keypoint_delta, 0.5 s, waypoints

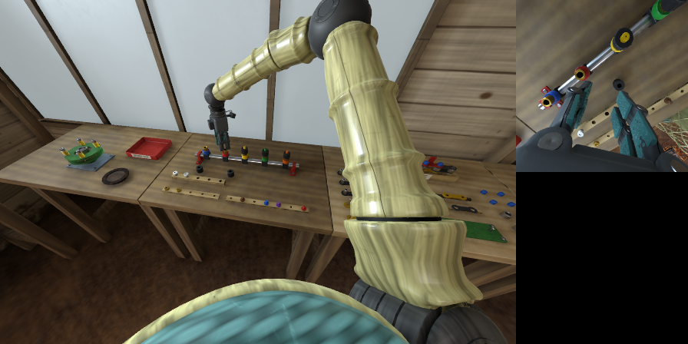R -170 498 728, 0 100 0, 43 0 -90, 44. Head -22 43. Camera 666, 0 69 73, 100 0 0

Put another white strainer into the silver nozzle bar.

R340559441473499476528499525
